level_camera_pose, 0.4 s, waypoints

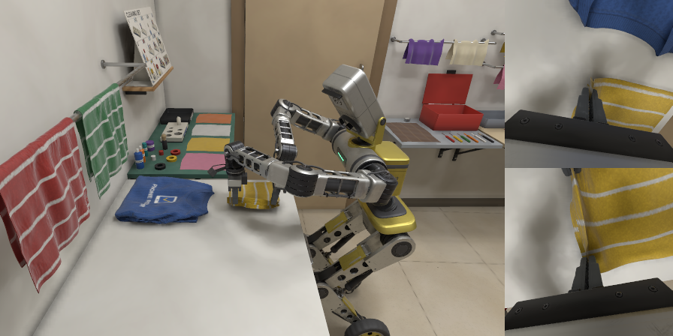R 96 699 1026, -17 99 -1, -3 0 100, 3. L -51 701 1030, 0 100 0, -3 0 100, 4. Base. Camera 1526, 1 48 88, 100 -2 0
R524675506483599499497500600003 L487675507500600500497500600004 B500500500

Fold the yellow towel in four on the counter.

R524672508482598500497499600001 L487673509500600500497500600000
